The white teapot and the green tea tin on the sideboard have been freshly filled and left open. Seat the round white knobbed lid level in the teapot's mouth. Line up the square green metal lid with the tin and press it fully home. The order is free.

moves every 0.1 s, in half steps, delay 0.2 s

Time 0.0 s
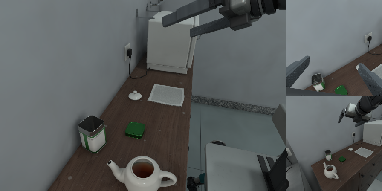C534 R526529376428544554569533565128e657464354

hold
R496514502498498496500
R491534504499494492496
R482564508498488486500
R472592512498482479500
R467612514497478473500
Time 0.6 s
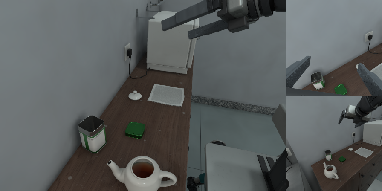C534 R525534376428547551568531567124e655464354

R465624515497476471496
R465626515497474471500
R465628515497474471497
R465628515496474469500
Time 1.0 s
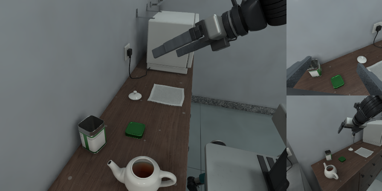C534 R519554379431560541563521575120e641462352

R468628516496476469500
R468626516496476469500
R468626516496474469495
R468620516497474471500
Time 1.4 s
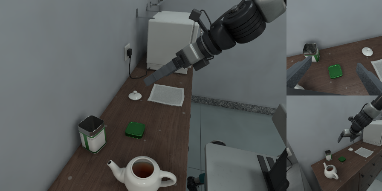C534 R513576382438572530554512583117e621464353

R471610514497476473500e396538546
R473602513497478473500e409542573
R471604514497478473500e415552597
R469612515497478473496e415566607
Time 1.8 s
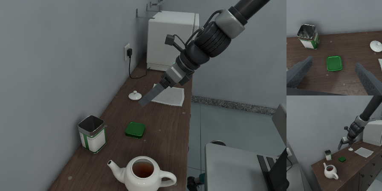C534 R508595384448583520543505590112e602470359

R469616515495478474500
R471612514496478476500
R475592513496482480500
R482568508498486486500
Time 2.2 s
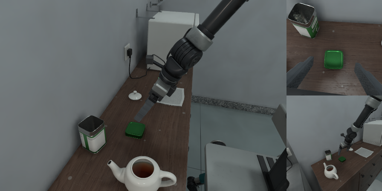C534 R502617387461591512531501595108e588483378

R490538506499492492500
hold
hold
hold
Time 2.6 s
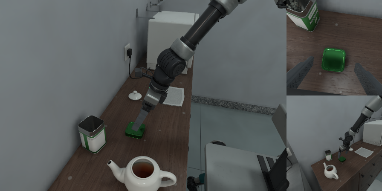C534 R500624388465593509526500596108e583491386

hold
R492520501500498500497
R484542503500498500493
R480562504
R482568503
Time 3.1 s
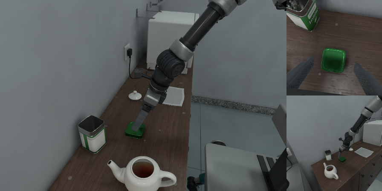C534 R498628388465593509525500597101e581493387

R488562503
R494552500
R496532502
R499514503500500500497
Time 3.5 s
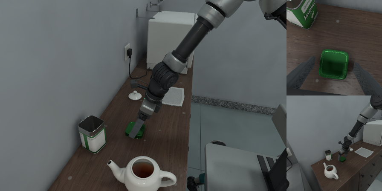C534 R496638389465593509525500597101e573500385

R500504500
R500500500500500500468
hold
R500500500
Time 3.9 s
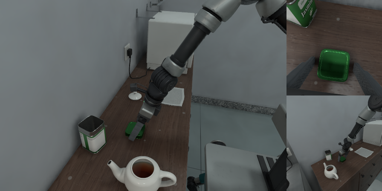C534 R496639389465593509525500597100e572501385

hold
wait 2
R495476498501504502500
R488448492500506504500
R479414485497512508500
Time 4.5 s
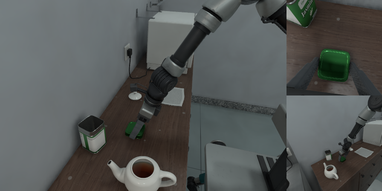C534 R496639389465593509525500597081e573501384

R469392478495516509500
R459380470494520511500
R447380462494522511500
R433394450494520511500
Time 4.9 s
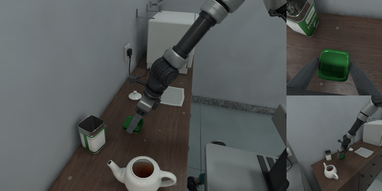C534 R492625386462592510532503595081e579492383

R417414437496518510500
R406444427496518510500
R401470424496516510500
R414488434497514508500
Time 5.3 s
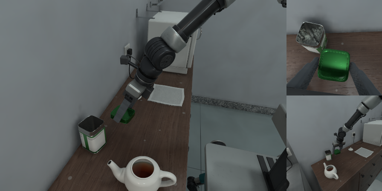C534 R478606376457589512544509589081e579490377

R433494450499510507500
R462496471
R481498486
hold
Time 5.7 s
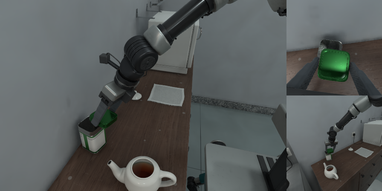C534 R466605366454588514550512586081e572495370

hold
hold
hold
R490508506
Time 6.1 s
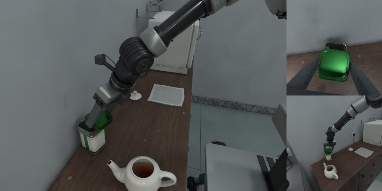C534 R465604366454588514550512586081e571495370

R478514514
R468518518
R467518518
R471516514499500503500
R478516509
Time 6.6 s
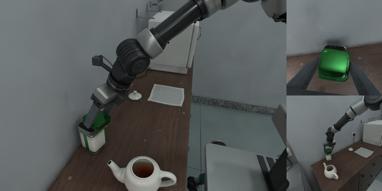C534 R461607369454588514550512586081e568500371

R482514503
R483510501501500497500
R487510499504500490500
R490512498507500480500
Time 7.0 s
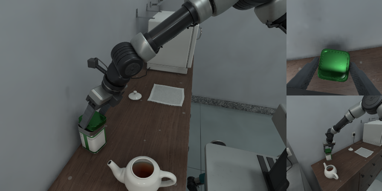C534 R458609370453587514550513586081e566503372

R495512498507500475500
R497514499505500476500
R500514500504500483500
R502512499
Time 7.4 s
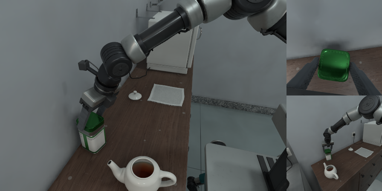C534 R456611370465592517551503586081e561511371

R502508499
hold
hold
hold
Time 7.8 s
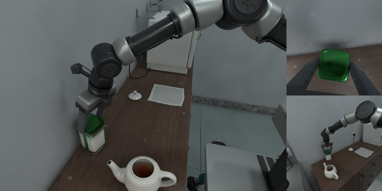C534 R456613369469593518551500586081e559514370

R500502500
R500508500
R500512500
R500514500
R500514500
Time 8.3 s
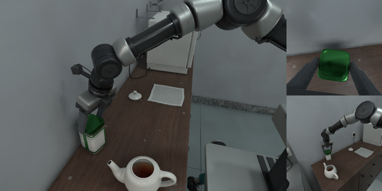C534 R456614370469593518551500586081e559514370

R500518500
R500522500
R500526500
R500532500
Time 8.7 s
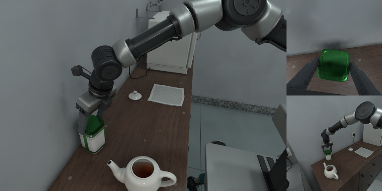C534 R456614370468593518551500586081e559515370

R502536499
R502540499
R500544500
R500550500
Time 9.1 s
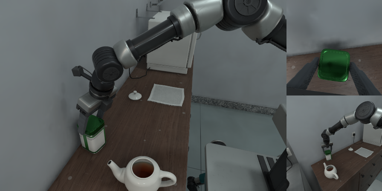C534 R456615370467593519551500586081e559515369

R498504501499500498500
R500502500498500496500
hold
hold
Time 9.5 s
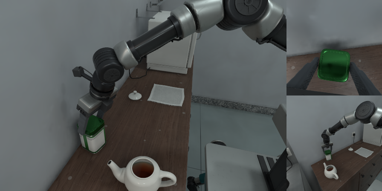C534 R456615370468593519551500586081e559514369

hold
hold
R502502499498500496513
hold
hold
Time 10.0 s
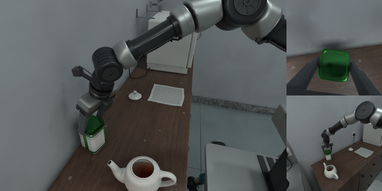C534 R456615370468593519551500586093e559515370

hold
R504490498
R507470497
R508452494
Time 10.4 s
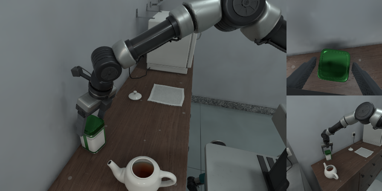C534 R456615370469593518551500586094e559515370

R508444494
R507454495
R506472498
R504490498500500500500
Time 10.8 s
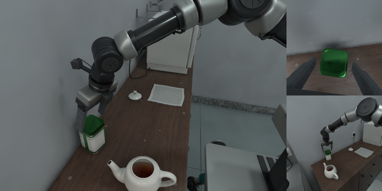C534 R458607369469593518551500586094e561510370

hold
R500500500
hold
R502500504500500500497
R509500520
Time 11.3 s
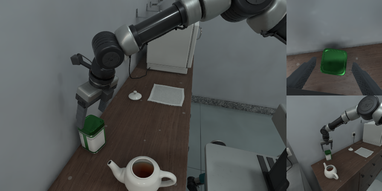C534 R458605369469593518551500586094e562509370

R517500541500500500495
R529500570500502500500
R541500591500502500495
R548500608500504500500
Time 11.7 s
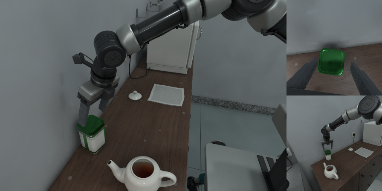C534 R461605374469593518551500586085e564507373

R551498615500504500495
R553500616
R553500616499502498494
R553500616499504498500
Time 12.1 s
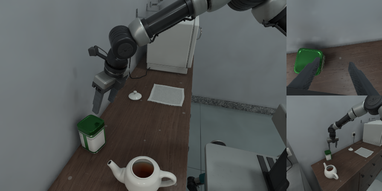C534 R469605393469593519553500585075e571502383

R551500617499504498495
R551504617
R551506617500502500493
R551512615500504500500
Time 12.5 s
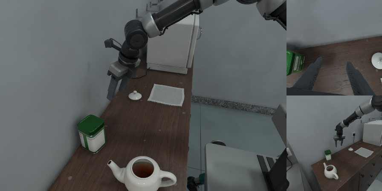C534 R477605411470594519554500584064e578500392

R551518615500504500495
R550528614500504500500
R549536612500504500495
R548546604
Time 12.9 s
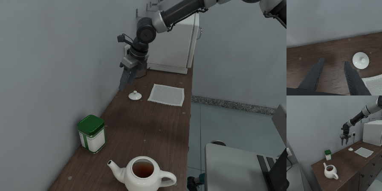C534 R487608433470594519556501583052e584501402

R541550593
R534550575500502500500
R522540553
R513524531502502499500
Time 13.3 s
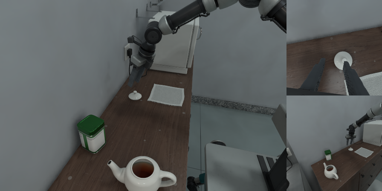C534 R494615448471594519557501582047e588507411

R505512513502502499497
hold
hold
hold
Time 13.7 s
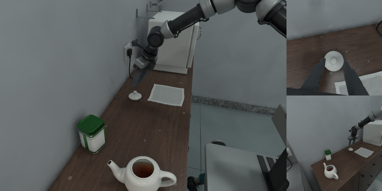C534 R496619453471594520558500582044e588509412

R502500499
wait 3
R493520505
R487540510500500500496
R485560511
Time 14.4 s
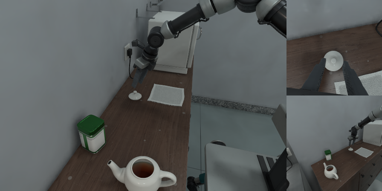C534 R496619453471594521558500582044e588509412

R486564508500500500497
R490558506
R493550505
R497532503
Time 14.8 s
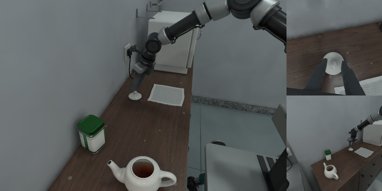C534 R493630455471594520558500582037e584517414

hold
hold
R500500500500500500471
hold
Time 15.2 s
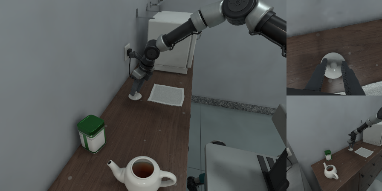C534 R493634455471594520558500581037e583519414

hold
hold
hold
hold
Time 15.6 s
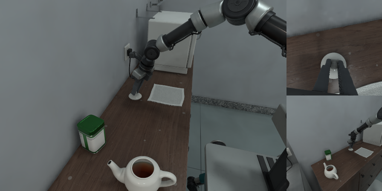C534 R493634455471594520558500581018e583520414

R503484481500496500500
R506470458500494500500
R509454424500486500500
R513452397500480500500
R516454378500476500500
R518458369500474500500
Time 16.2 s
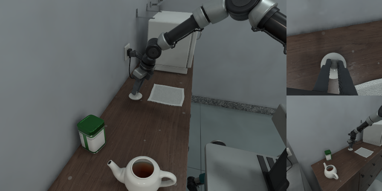C534 R494628445470593519552500585018e585510411

R520462366497474499500
R519466364497474499500
R519466364499476498500
R518468362500476500500
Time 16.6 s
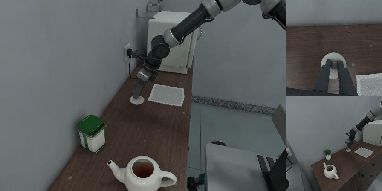C534 R497621422467593514539500592018e588498402

R521468363500476500500
R521468363498476501500
R521468363499476498500
R519468364499476498500
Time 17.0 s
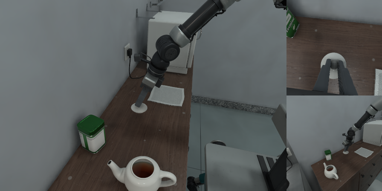C534 R500616401465593510527500596018e590489392

R519468364499476498500
R519466364498476501500
R521466363500476500500
R521468363500476500500
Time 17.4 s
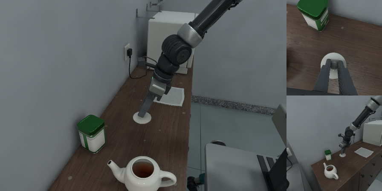C534 R503610375465593504511500599018e592483383

R520472361500474500500
R520476361500472500500
R519482364498472501500
R519490370498476501500
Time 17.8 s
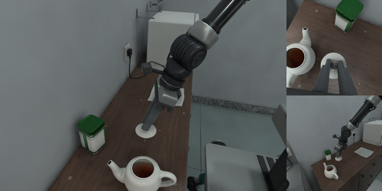C534 R506605355464593500499500600018e593478375

R516502393498482501500
R512512421500488500500
R507512456
hold
